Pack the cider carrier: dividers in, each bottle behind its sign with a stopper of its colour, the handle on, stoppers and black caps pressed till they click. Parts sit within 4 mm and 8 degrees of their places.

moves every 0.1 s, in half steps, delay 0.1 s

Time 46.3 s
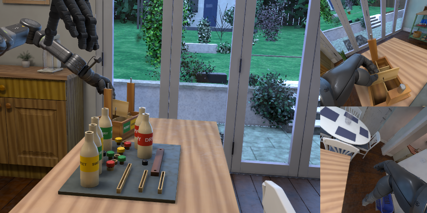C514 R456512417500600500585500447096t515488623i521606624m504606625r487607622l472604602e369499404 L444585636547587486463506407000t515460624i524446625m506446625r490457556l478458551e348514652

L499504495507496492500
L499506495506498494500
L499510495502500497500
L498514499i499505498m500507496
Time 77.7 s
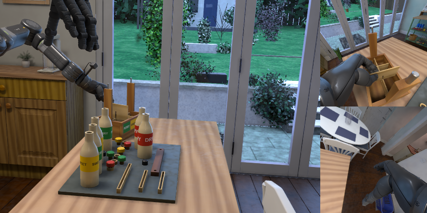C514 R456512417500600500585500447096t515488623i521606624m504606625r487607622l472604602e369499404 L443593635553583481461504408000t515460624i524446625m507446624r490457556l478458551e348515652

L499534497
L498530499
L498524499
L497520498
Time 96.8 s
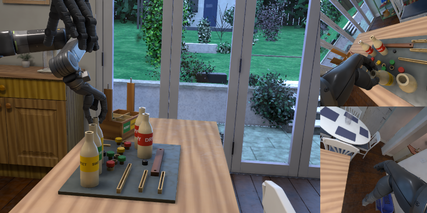C514 R456512416500600500585500447096t515488623i521606624m504606625r487607622l472604602e368499404 L445584538500600500427500432018t515471624i524438625m506438625r490459557l478459552e417516596

L500440507t502479493m500511495
L510432537t502477492i498510496m500512494
L524440573
L532456597e457484582
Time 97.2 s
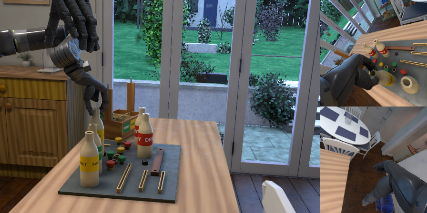C514 R456512416500600500585500447096t515488623i521606624m504606625r487607622l472604602e368499404 L446575541500600500427500432018t515471624i524438625m507438625r490457556l478458551e415512600

L536468603i498510497e452490583
L536476606e451502578
L537478604e450508570
L537478602e451508562
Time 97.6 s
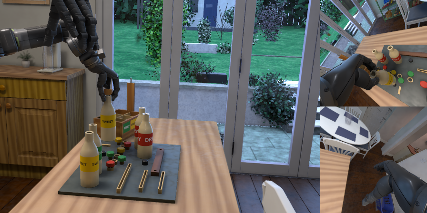C514 R456512417500600500585500447096t515488623i521606624m504606625r487607622l472604602e368499404 L454568563500600500427500432018t515471624i523438625m507438625r490457556l478458551e405510618

L537478604e453510554
L535478605e455512547
L533478604e456508541
L530480605e456508539
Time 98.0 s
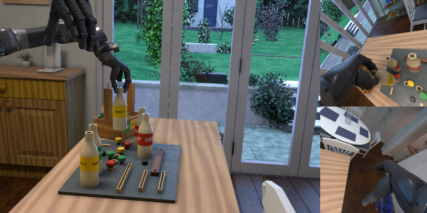C514 R456512417500600500585500447096t515488623i521606624m504606625r487607622l472604602e368499404 L462564585500600500427500432018t515471624i523438625m507438625r490457556l478458551e395512631

L526476604
L517476606
L509476608
L494474606
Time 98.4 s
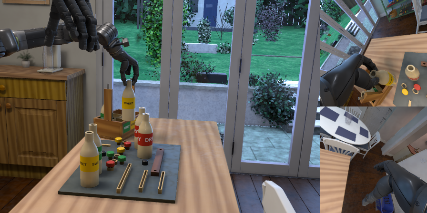C514 R456512417500600500585500447096t515488623i521606624m504606625r487607622l472604602e368499404 L468561608499600500427499432018t515471624i523438625m507438625r490457556l478458551e385515639

L476474605
L450476591
L427482578
L416496566
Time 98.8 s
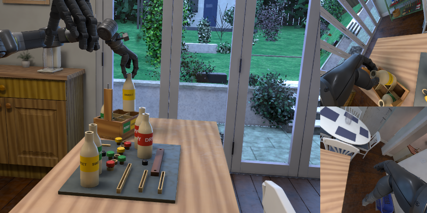C514 R456512417500600500585500447096t515488623i521606624m504606625r487607622l472604602e368499404 L463556631500600500427500432018t515471624i523438625m507438625r490457556l478458551e373520646

L419514556
L445530537
L475536515
L492524502
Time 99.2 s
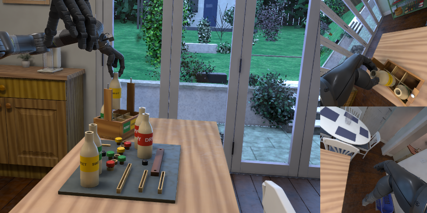C514 R455512417500600500585500447096t515488623i521606624m504606625r487607622l472604602e368499404 L449558642500600500427500432018t515471624i523438625m507438625r490457556l478458551e356528651

Lt503477492i499510497m499513494
L499496497
hold
hold
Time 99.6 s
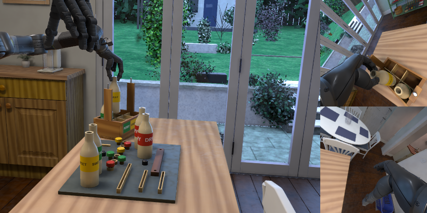C514 R456512417500600500585500447096t515488623i521606624m504606625r487607622l472604602e368499404 L447563643500600500427500432018t516471624i524438625m507438625r490457556l478458551e355529652

hold
L498494496
L499494495
hold
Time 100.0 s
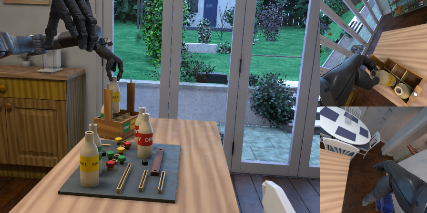C514 R456512417500600500585500447096t515488623i521606624m504606625r487607622l472604602e368499404 L447563643500600500427500432018t516471624i524438625m507438625r490457556l478458551e355529652

hold
hold
L497502498
L497510498
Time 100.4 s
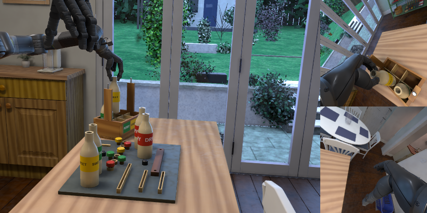C514 R456512417500600500585500447096t515488623i521606624m504606625r487607622l472604602e368499404 L447563643500600500427500432018t516471624i524438625m507438625r490457556l478458551e355529652

L497516498
L498516499
L498516499
L497516498
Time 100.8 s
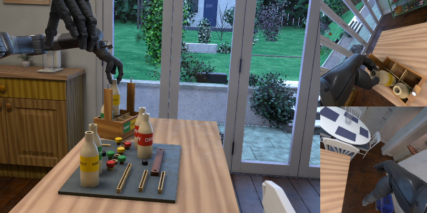C514 R456512417500600500585500447096t515488623i521606624m504606625r487607622l472604602e368499404 L447567643500600500427500432018t516471624i524438625m507438625r490457556l478458551e354529652

L497510498
hold
hold
hold
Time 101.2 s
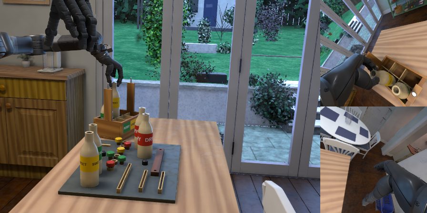C514 R456512417500600500585500447096t515488623i521606624m504606625r487607622l472604602e368499404 L447570643500600500427500432018t516471624i524438625m507438625r490457556l478458551e354529652

L499510497
L501528498e498510496
L500546500
L498552499
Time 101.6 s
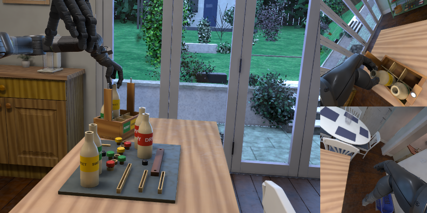C514 R456512417500600500585500447096t515488623i521606624m504606625r487607622l472604602e368499404 L447573643500600500427500432018t516471624i524438625m507438625r490457556l478458551e354530652

L497548498
L498538499t502483495i498507498m499510496
L498526499t501494499i499502500m500503499
L497512498t500501500i500499500m500499500
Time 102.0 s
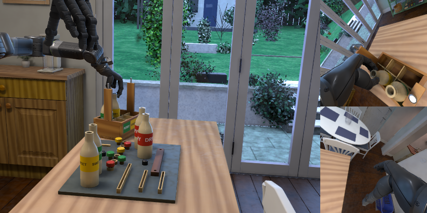C514 R456512417500600500585500447096t515488623i521606624m504606625r487607622l472604602e369499404 L447584643500600500427500432018t516471624i524438625m507438625r490457556l478458551e354530652

L497506498t500501500
Lt500501500i500498500m500498500
Lt500502500i500498500m500498500
Lt500504500i500496500m500496500
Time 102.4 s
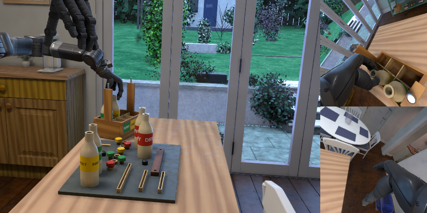C514 R455512417500600500585500447096t515488623i521606624m504606625r487607622l472604602e369499404 L447586643500600500427500432022t516473624i524436625m507436625r490457556l478458551e354530652

hold
Lt500502500i500497500m500497500r500500501l500500501
L498492499i500497500m500497500r500500503l500502503
L498466499t499502500i500496500m500496500r500501503l501503505
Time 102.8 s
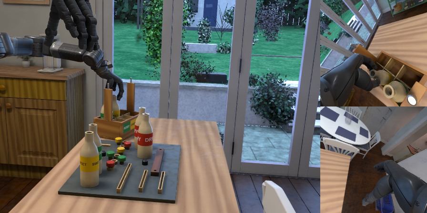C514 R456512417500600500585500447096t515488623i521606624m504606625r487607622l472604602e369499404 L447586643500600500427500432029t516477624i524433625m507432625r490457556l478458551e354530652

L501438494501502498500r500502507l501501503
L518420474501512498500r500501504l500500502
L537424450500520500500i500499500r499500504l500500502
L557448429500524500500r500500502
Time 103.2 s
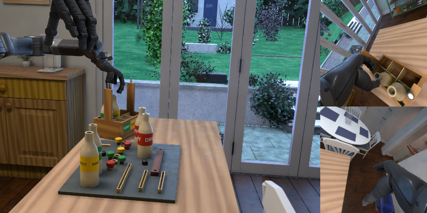C514 R456512417500600500585500447096t515488623i521606624m504606625r487607622l472604602e369499404 L449576641501600500425501434035t515478624i524429625m507429625r490459562l478460556e355529652

L565476416500524500500r500500502
L563492405500526500500r500500502l500500502e571464475
L550498399500524500500r500500502e564464471
L530502392500524500500r500501501
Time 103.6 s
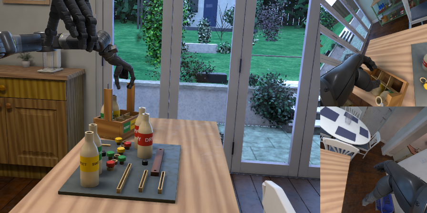C514 R456512417500600500585500447096t515488623i521606624m504606625r487607622l472604602e368499404 L462569624500600500414500449035t515479624i524428625m507429625r490459565l478460558e369523648

L514502389500524500500r500501501l501500501
L499500385500524500500
L491502384498524499500l501501501
L483502385498526499500e540484473
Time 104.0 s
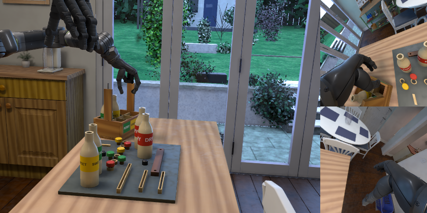C514 R456512417500600500585500447096t515488623i521606624m504606625r487607622l472604602e368499404 L466570601500600500406500465035t515479624i524428625m507429625r490460566l479460559e381518642

L480502390500524500500e538478472
L476500389500524500500
L472502387500524500500
L470502388500526500500
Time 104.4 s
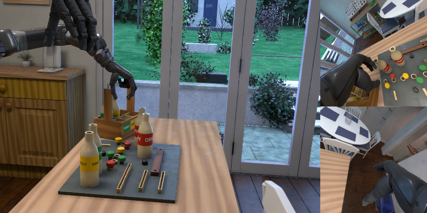C514 R456513417500600500585500447096t515488623i521606624m504606625r487607622l472604602e369499404 L463571577500600500402500483035t515479624i524428625m507429625r490460566l479461560e390514635

L469502390500526500500e547484454
L470502391498524499500e547484449
L470502391498524499500e549484438
L469504390500524500500e548488436
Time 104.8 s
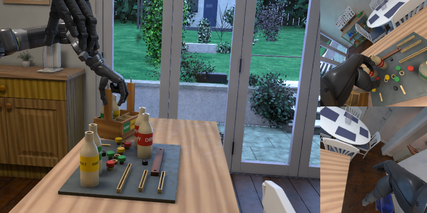C514 R456512417500600500585500447096t515488623i521606624m504606625r487607622l472604602e368499404 L457572553500600500400500501035t515479624i524428625m507429625r490460566l479461560e400511625

L470504391500524500500e547490430
L470506391500524500500e546492425
L472508399500522500500e540498431
L478512421498518499500e530506443
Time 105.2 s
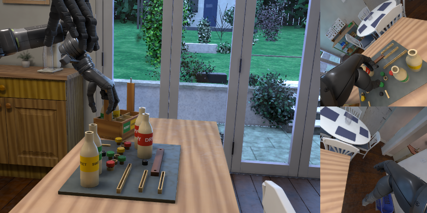C514 R456512416500600500585500447096t515488623i521606624m504606625r487607622l472604602e368499404 L451573529500600501402500519035t515479624i524428625m507429625r490460566l479461560e410509610

L484514448497512501500e518506462
L491508476
L496502495500502500500
hold
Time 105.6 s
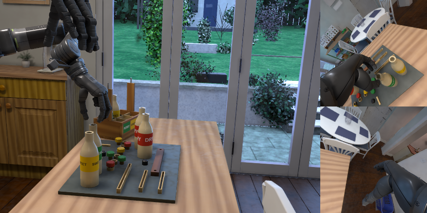C514 R456512416500600500585500447096t515488623i521606624m504606625r487607622l472604602e368499404 L447576516500600500404500528035t515479624i524428625m507429625r490460566l479461560e415509601

hold
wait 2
L499498502
L500498504
hold
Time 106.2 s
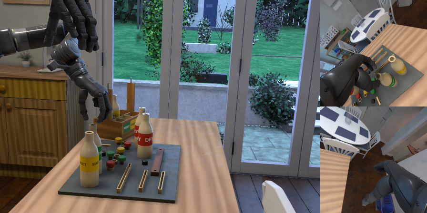C514 R456512416500600500585500447096t515488623i521606624m504606625r487607622l472604602e368499404 L447576517500600500404500529035t515479624i524428625m507429625r490460566l479461560e415510601

hold
hold
L495508501
L493520500498500499500
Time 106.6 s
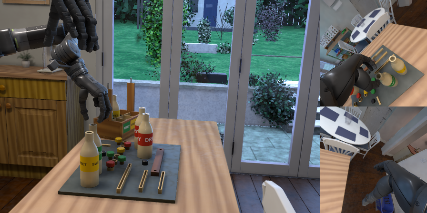C514 R456512416500600500585500447096t515488623i521606624m504606625r487607622l472604602e368499404 L448576517500600500404500529035t515479624i524428625m507429625r490460566l479461560e415510601

L495526501
L497526501t500497500i500503500m499502500
L499524502t500494500i500505500m499505500
L499520502i500505500
